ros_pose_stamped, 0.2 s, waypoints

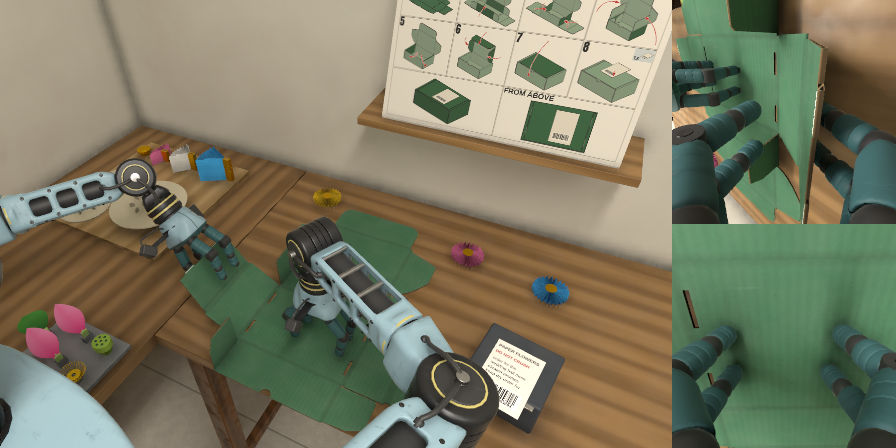R 486 -68 777, 0 0 -100, 1 100 0, 73, tips 18 -44 131, 19 45 131, -19 39 131, -19 -44 131. L 488 148 841, 0 -65 -76, 0 76 -65, 36, tips 19 26 132, 19 -25 131, -19 -25 131, -19 26 131. Base. Camera 24 -354 1509, 66 36 -66, 45 -89 -3
right_pose: {position: {x: 0.4856, y: -0.0681, z: 0.7767}, orientation: {x: 0.006, y: 1.000, z: 0.000, w: 0.001}}
right_gripper: {position: 0.0733}
right_thumb: {thumb_x: 0.0185, thumb_y: -0.0445, thumb_z: 0.1312}
right_index: {index_x: 0.0186, index_y: 0.0450, index_z: 0.1310}
right_middle: {middle_x: -0.0186, middle_y: 0.0392, middle_z: 0.1307}
right_ring: {ring_x: -0.0186, ring_y: -0.0440, ring_z: 0.1310}
left_pose: {position: {x: 0.4877, y: 0.1477, z: 0.8414}, orientation: {x: -0.002, y: -0.939, z: 0.345, w: 0.002}}
left_gripper: {position: 0.0355}
left_thumb: {thumb_x: 0.0188, thumb_y: 0.0264, thumb_z: 0.1316}
left_index: {index_x: 0.0186, index_y: -0.0253, index_z: 0.1311}
left_middle: {middle_x: -0.0186, middle_y: -0.0253, middle_z: 0.1311}
left_ring: {ring_x: -0.0186, ring_y: 0.0264, ring_z: 0.1309}
base: {forward: 0.0000, left: 0.0000, turn_left: 0.000}

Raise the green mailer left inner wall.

right_pose: {position: {x: 0.4855, y: -0.0686, z: 0.7652}, orientation: {x: 0.006, y: 1.000, z: 0.000, w: 0.001}}
right_gripper: {position: 0.0722}
right_thumb: {thumb_x: 0.0185, thumb_y: -0.0444, thumb_z: 0.1318}
right_index: {index_x: 0.0186, index_y: 0.0440, index_z: 0.1306}
right_middle: {middle_x: -0.0186, middle_y: 0.0443, middle_z: 0.1313}
right_ring: {ring_x: -0.0186, ring_y: -0.0446, ring_z: 0.1310}
left_pose: {position: {x: 0.4883, y: 0.1183, z: 0.8661}, orientation: {x: -0.003, y: -0.929, z: 0.371, w: 0.000}}
left_gripper: {position: 0.0346}
left_thumb: {thumb_x: 0.0188, thumb_y: 0.0259, thumb_z: 0.1308}
left_index: {index_x: 0.0186, index_y: -0.0252, index_z: 0.1310}
left_middle: {middle_x: -0.0186, middle_y: -0.0252, middle_z: 0.1310}
left_ring: {ring_x: -0.0186, ring_y: 0.0256, ring_z: 0.1309}
